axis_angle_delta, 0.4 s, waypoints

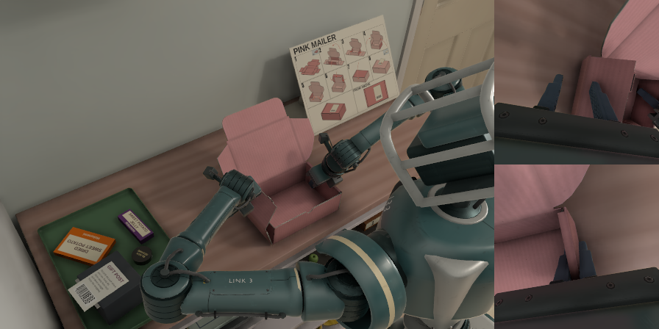R 475 -94 25, 47 -1 -88, -3 -100 0, 9. L 469 181 100, 43 -29 -86, -2 -95 31, 43. Base. Camera -245 635 1021, 61 -41 -68, -56 -83 0

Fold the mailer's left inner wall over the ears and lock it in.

right position: 0.2 0.0 -0.9; rotation: -0.01 -0.99 -0.13 1.4; gripper: 0.7
left position: -0.1 -3.7 0.0; rotation: 1.00 0.01 0.01 6.7; gripper: 5.0
base: 0.0 0.0 0.0
